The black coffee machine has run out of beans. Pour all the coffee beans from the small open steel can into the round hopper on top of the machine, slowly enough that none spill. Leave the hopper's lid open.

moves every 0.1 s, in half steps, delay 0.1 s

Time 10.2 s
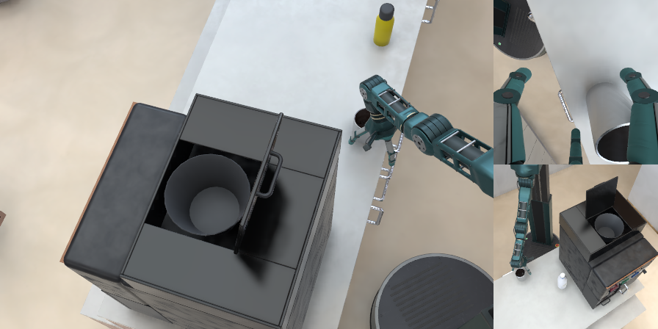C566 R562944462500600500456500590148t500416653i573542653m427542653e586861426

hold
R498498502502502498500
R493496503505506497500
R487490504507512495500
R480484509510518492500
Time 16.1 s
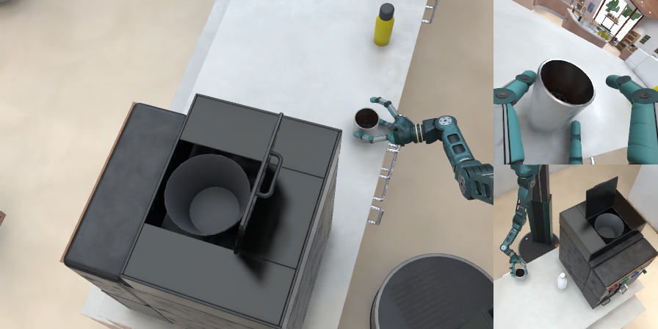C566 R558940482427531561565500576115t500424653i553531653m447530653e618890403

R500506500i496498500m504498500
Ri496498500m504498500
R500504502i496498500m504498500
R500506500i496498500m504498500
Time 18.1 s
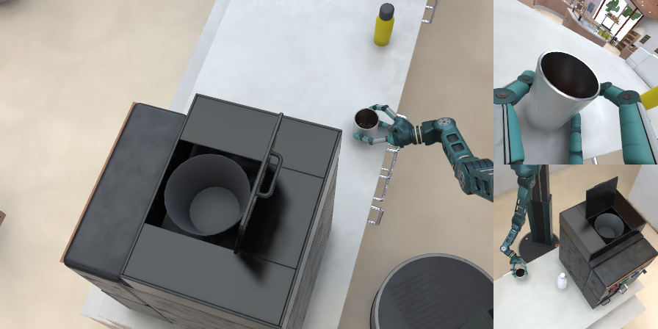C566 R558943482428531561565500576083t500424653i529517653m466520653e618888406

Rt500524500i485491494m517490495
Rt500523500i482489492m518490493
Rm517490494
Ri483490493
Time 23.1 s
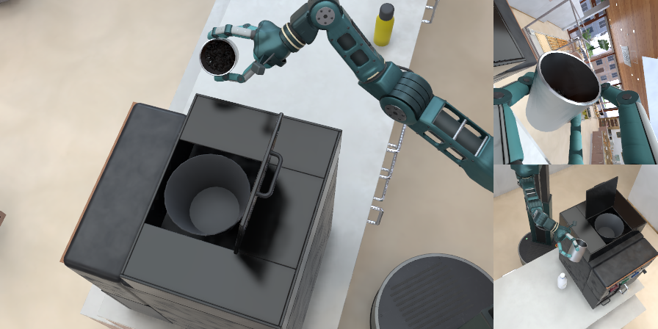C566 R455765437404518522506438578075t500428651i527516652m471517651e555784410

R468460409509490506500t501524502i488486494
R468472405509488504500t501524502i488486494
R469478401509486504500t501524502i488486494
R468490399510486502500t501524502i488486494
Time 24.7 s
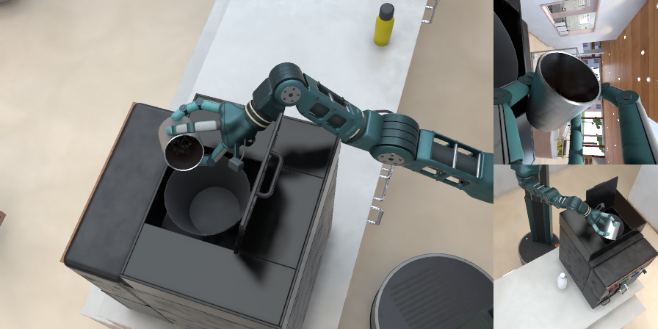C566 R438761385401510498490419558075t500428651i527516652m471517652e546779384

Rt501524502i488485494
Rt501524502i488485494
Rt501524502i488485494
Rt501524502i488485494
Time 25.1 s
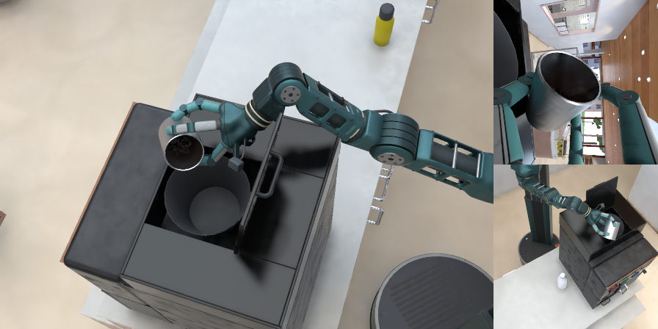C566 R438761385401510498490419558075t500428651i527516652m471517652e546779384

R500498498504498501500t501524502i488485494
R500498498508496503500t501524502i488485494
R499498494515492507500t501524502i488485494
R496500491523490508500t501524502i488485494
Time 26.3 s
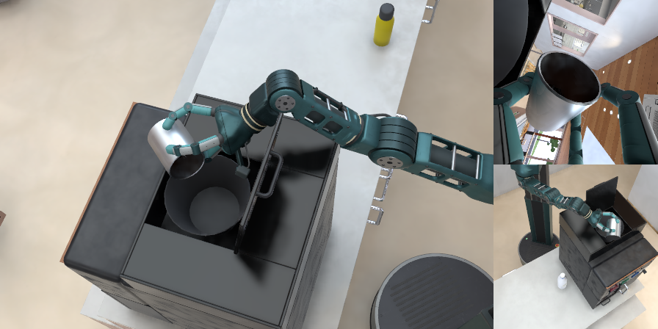C566 R436761379403500476497401513075t500427651i527516652m471517651e546780383

R502498490517490507500
R501498492515492507500
R503496492513492506500
R501498492513492504500t500528501i482490493m516491494
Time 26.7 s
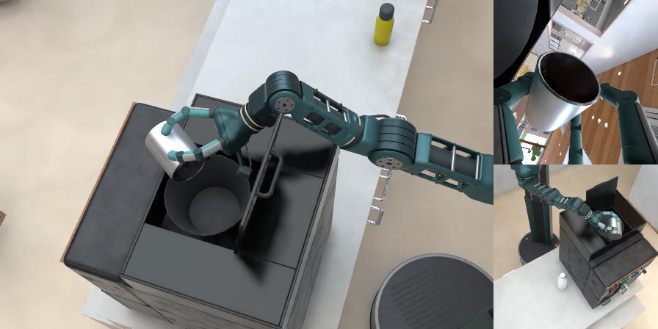C566 R436761377405498470501400503073t500427651i526515652m472516652e545780383

R501498494511494504500
R503496492509494506500
R503498492509494506500
R503498494509494504500
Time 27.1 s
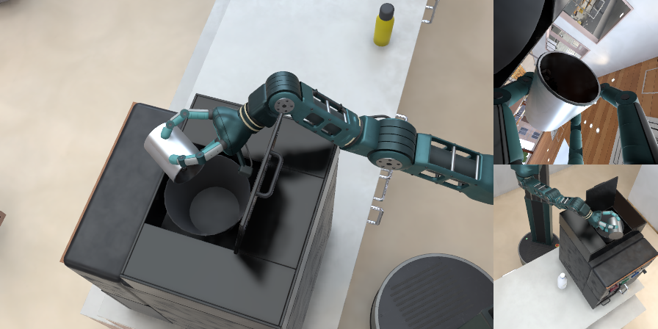C566 R437761375406498465505400494073t500427651i526515652m473516652e545781382

R503498494509494504500
R503496494509494504500
R503498494509494504500
R503496494509494506500
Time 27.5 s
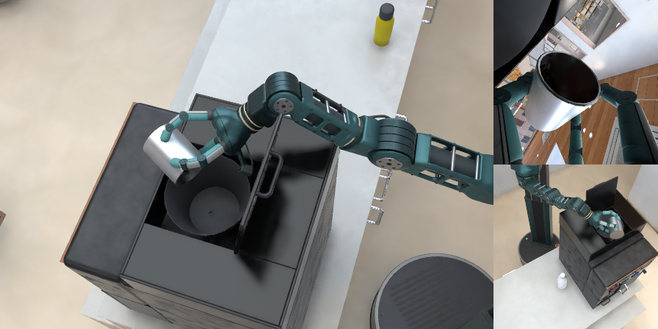C566 R437760374408498461507401488073t500427651i526515652m473516652e545780382

R503498494509494506500
R503500494508494503500
R503498494508494503500
R503496492509494504500
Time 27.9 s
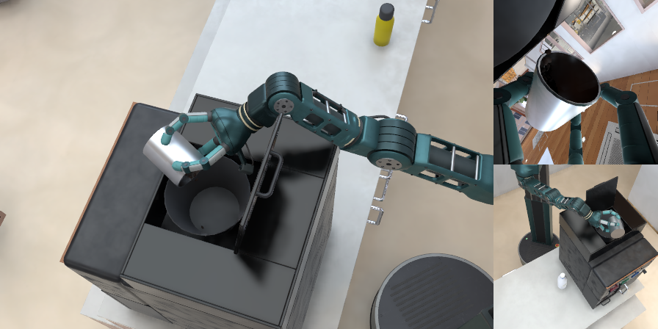C566 R437760372410498456511402482073t500427651i526515652m473516652e545781382

R505498493509494504500
R505498493509494504500
R503500492509494504500
R503498492509494506500
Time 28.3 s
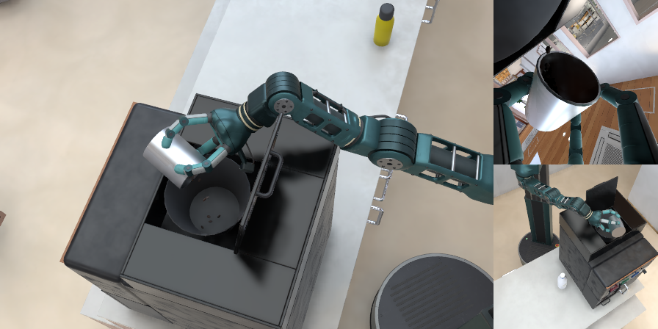C566 R438760371412498452515404476073t500427651i526515652m473516652e545780382

R503498492509492506500
R503500492509492504500
R505498493511494504500
R507498493511494504500
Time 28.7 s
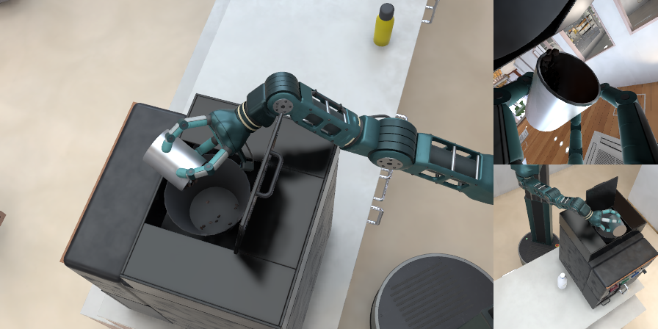C566 R438760369415499448519407470073t500427651i526515652m473516652e546780382

R505498493509494506500
R503498492509492506500
R503500492509492504500
R505498493509494504500
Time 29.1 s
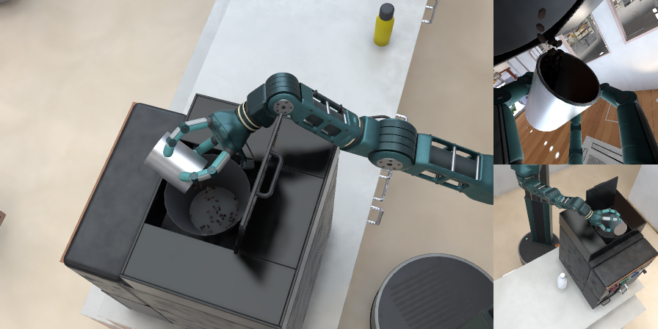C566 R439760367418500443524410464073t500427651i526515652m473516652e545780382

R507498493511494506500
R507498493511492506500
R505500493509492504500
R505498495509494506500
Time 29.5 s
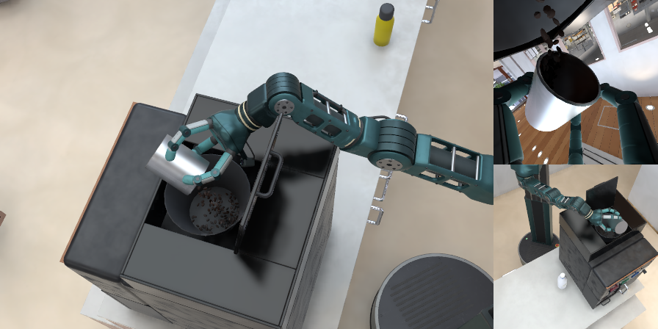C566 R440760365421502439529414459073t500427651i526515652m473516652e545780382

R505498495511494506500
R505500495511494506500
R505498493511492506500
R505498493513492506500
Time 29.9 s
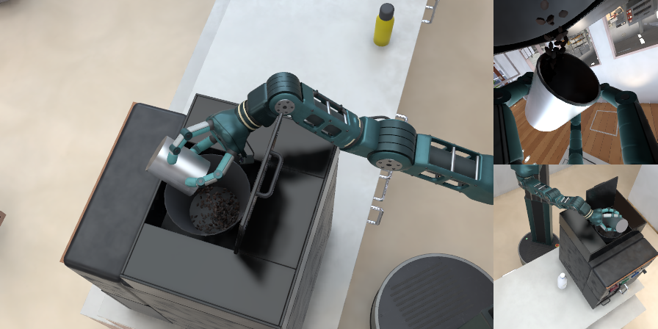C566 R441760364424504435536419453073t500427651i526515652m473516652e545780382

R507496493513492508500
R509496494515492509500
R507498495515492509500
R505496495515492509500
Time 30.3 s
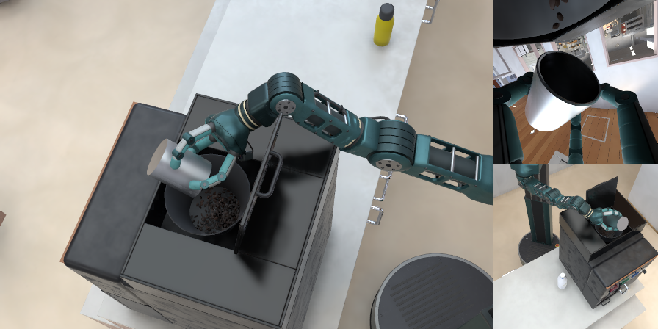C566 R443760362428507431542426448073t500427651i526515652m473516652e545781382

R505498497509494506500
hold
R502500500502500500500
hold
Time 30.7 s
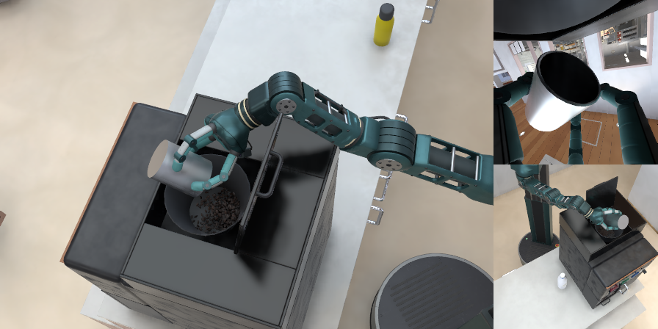C566 R444760362430508429547430445073t500427651i526515652m473516652e545781382

hold
R500496510494504499500
R502494523491508496500
R501492539485512493500
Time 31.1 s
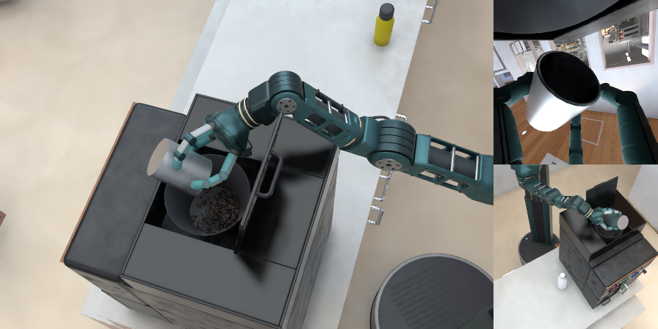C566 R443759364428507431544428446073t500427651i526515652m473516652e545781383

R501488549481516493500
R502488555477518492500
R502490555477518494500
R502490555477518494500
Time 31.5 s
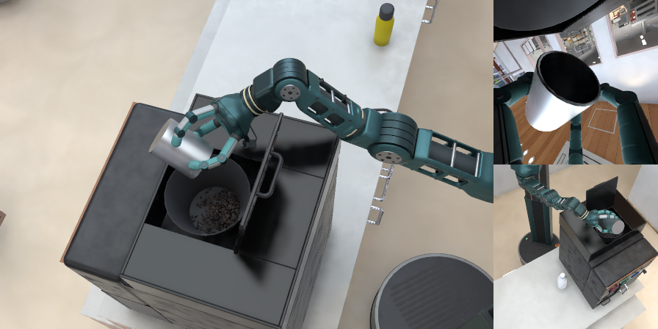C566 R443757375420501440534418454073t500427651i526515652m473516652e546782387

R503492553477518492500
R502492555477518492500
R504494556475518493500
R506494558475518493500
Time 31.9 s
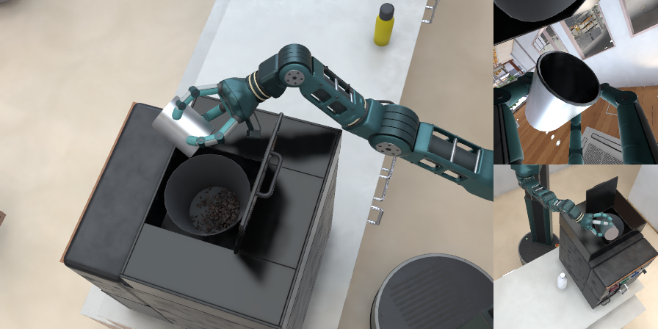C566 R444755388412496452523409466073t500427651i526515652m473516652e548782392

R505498560475518493500
R507500562475520493500
R507504564473520493500
R508506569471520493500
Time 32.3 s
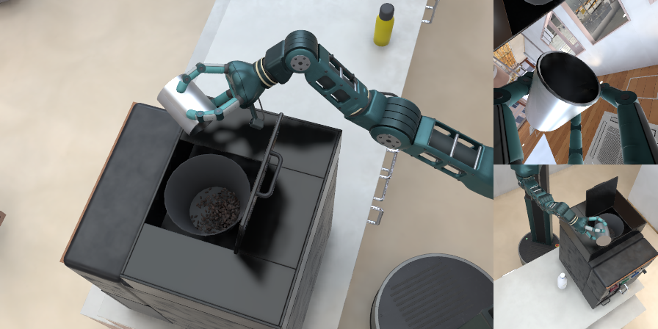C566 R444755400407493464515403479073t500427651i526515652m473516652e549783396

R510508571471522493500
R511512573471522493500
R513516574469522492500
R515522572469520492500
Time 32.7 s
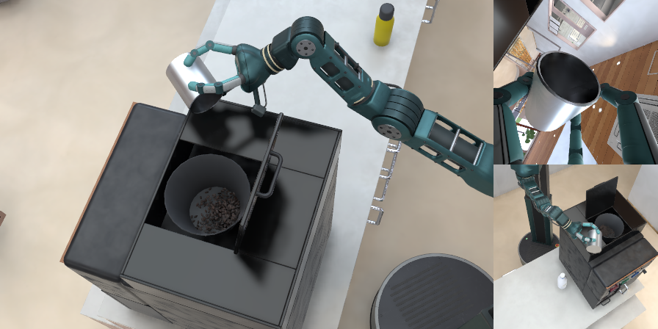C566 R447758417402492484507400502073t500427651i526515652m473516652e551785403

R517526572471520493500
R518530570471520493500
R518534568471520493500
R520544567471518493500
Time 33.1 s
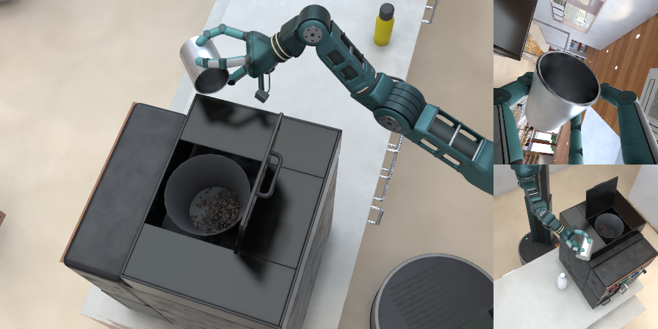C566 R450765433400496500504403524073t500427650i526515652m473516652e553790409

R522550567469518492500
R524560569467516492500
R526568570467516492500
R528578568469516490500
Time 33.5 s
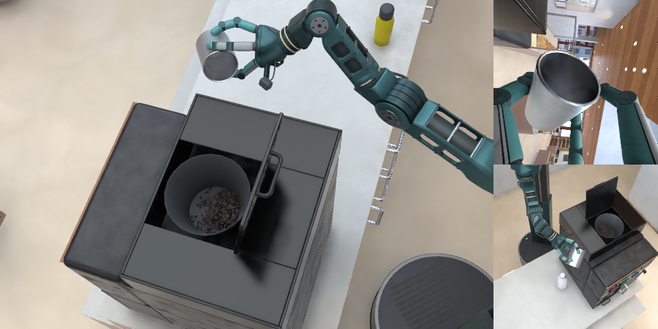C566 R455776446401503511503410543073t500427651i526515652m473516652e555796415

R531582565469514490500
R532586559471512491500
R535588555471510491500
R536590549473510491500
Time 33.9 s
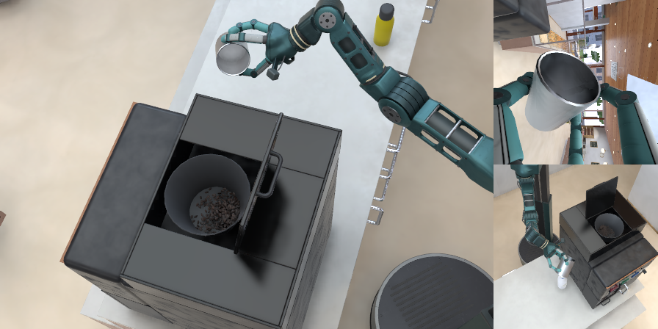C566 R462797462403515520502424564073t500427651i526515652m473516652e560810423

R535584545477508494500
R528568536482506497500
R522548524488504498500
R512524510494502497500
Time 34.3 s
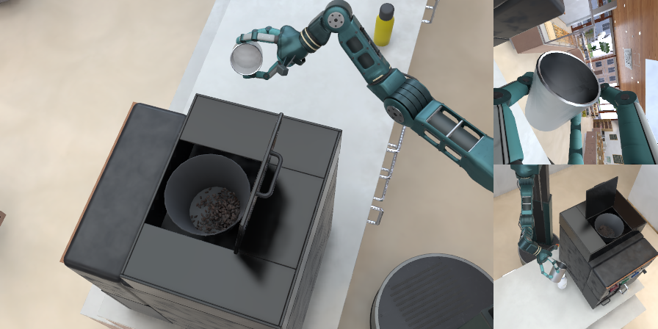C566 R469812470405521522503433574073t500427651i526515652m473516652e564819427

R504506501
R500498498500500500500
hold
R502502500498502500500
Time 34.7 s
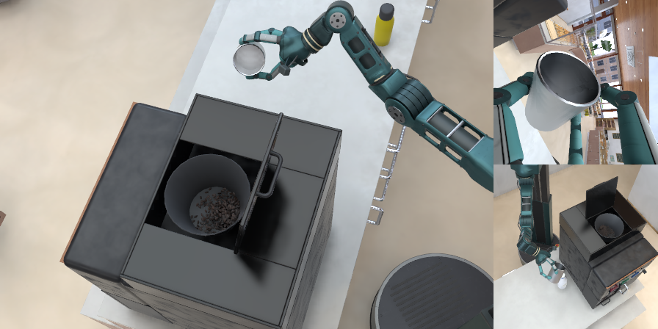C566 R469813470405521522503434575073t500427651i526515652m473516652e565820428

R509516508496502499500
R518536515492502499500
R530560526486504498500
R539578531482506497500
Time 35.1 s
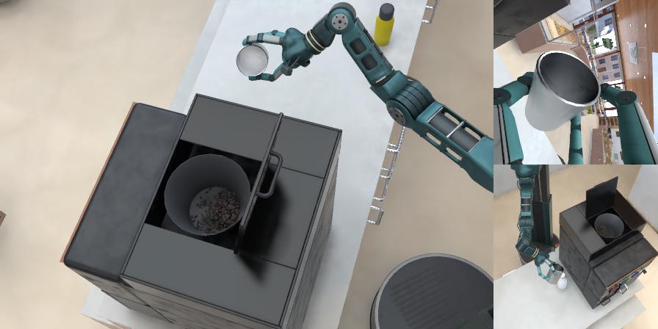C566 R472818472406523523503437578073t500427651i526515652m473516652e566822428

R545590533480506498500
R547592531480506498500
R550592529480508498500
R552592526482508501500
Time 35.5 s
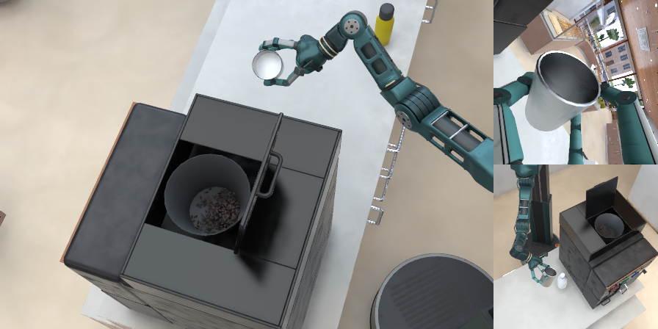C566 R483840480407529524507451587073t500427651i526515652m473516652e574838431

R555592522482508501500
R557592521484508501500
R558592519484508501500
R560592517483510503500
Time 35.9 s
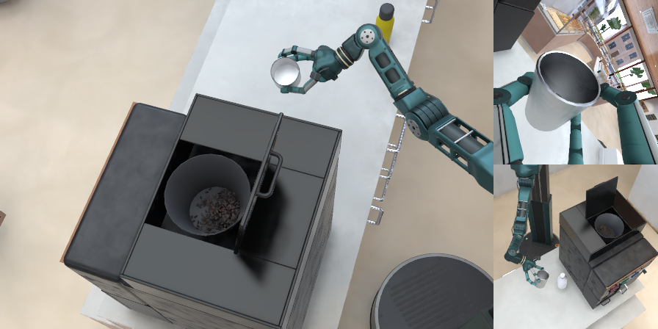C566 R493858484408531526512461591073t500427651i526515652m473516652e581848431

R562588515485512503500
R563588511485512503500
R564586507485512505500
R566586506487514506500
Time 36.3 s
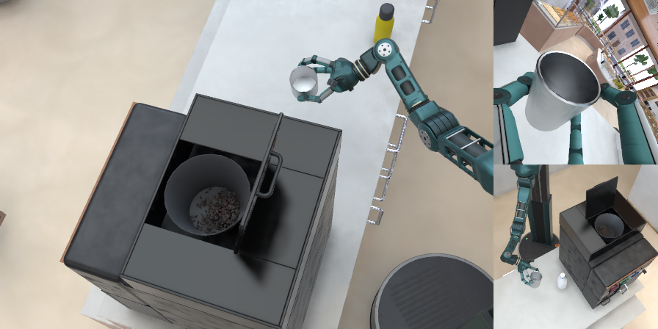C566 R508880487410531530522474594073t500427651i526515652m473516652e593864427

R570586505487514506500
R571586503487516506500
R571584499487518504500
R572582497489518504500
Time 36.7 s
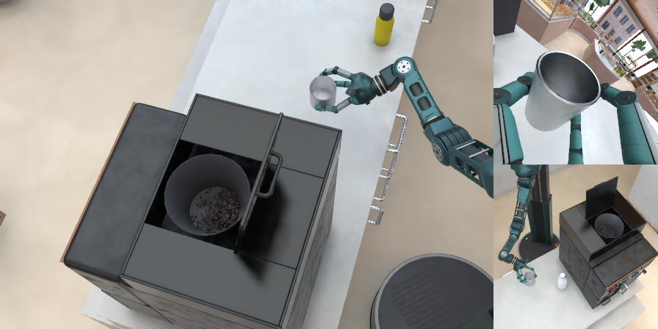C566 R523898488413531538534484592073t500427651i526515652m473516652e603875420

R574580493489518504500
R577578492489520504500
R577576490491522504500
R577576488491524504500
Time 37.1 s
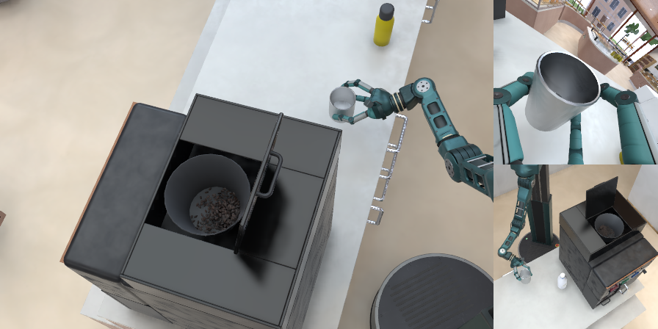C566 R538913487417531547546491588073t500427651i526515652m473516652e609882414

R578576484491526504500
R574572483491524504500
R558564484493518503500
R534554490496512501500
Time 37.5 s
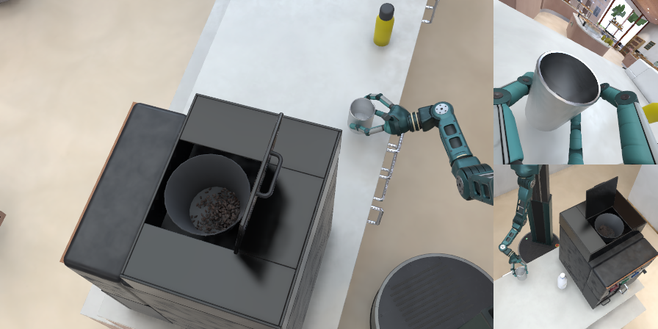C566 R554929484425532558561498579073t500427651i526515652m473516652e617890403

R515544495
R504534501
R500524502
R500518500
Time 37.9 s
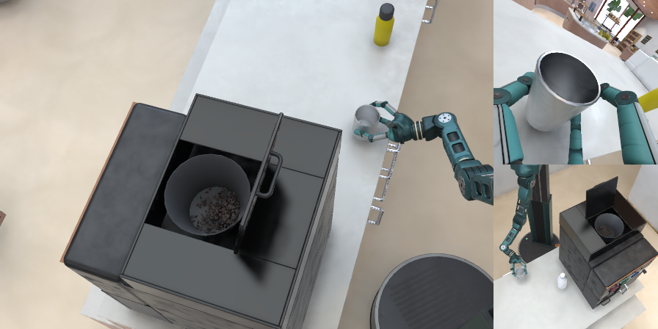C566 R557939483427532561564499577073t500427651i526515652m473516652e618889403

R500514500
R500512500
R500510498
R500508500
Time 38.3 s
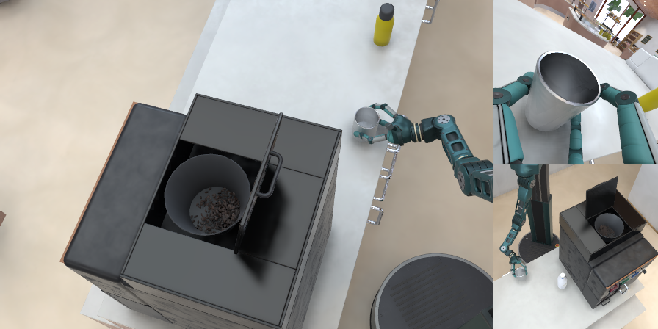C566 R557942483427532561564499577073t500427651i526515652m473516652e618888405

R500506500
R500504500
hold
R500500500
